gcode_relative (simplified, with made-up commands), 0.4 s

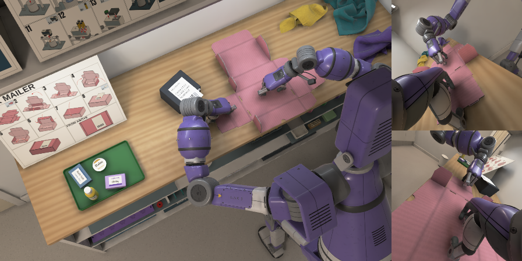R 509 -29 -1, 1 -1 -100, 18 98 -1, 29, tips 16 16 107, 16 77 107, 6 44 74, -10 40 66. L 508 202 1, 0 -8 -100, 0 100 -8, 33, tips 16 -13 108, 16 -78 108, 6 -44 74, -10 -41 66. Base. Camera 42 575 1367, 32 -18 -93, -47 -89 1

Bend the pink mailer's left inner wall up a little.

T1 G91 G1 X0.0 Y0.0 Z0.0 A0.0 B0.0 C0.0 S33.5
T1 M100 (index) -0.5 1.2 0.0
T2 G91 G1 X0.0 Y-11.2 Z27.9 A0.0 B0.0 C0.0 S18.3
T2 M100 (thumb) -0.3 -2.1 -1.0
